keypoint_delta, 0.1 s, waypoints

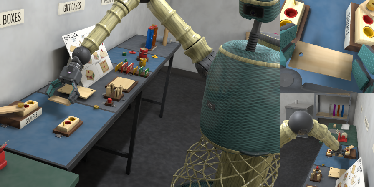R -275 604 1269, -25 66 -71, -94 1 34, 103. Base. Camera 1485, 5 39 92, 99 -14 0

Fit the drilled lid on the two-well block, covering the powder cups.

R520488473438501499480500545 B500500500
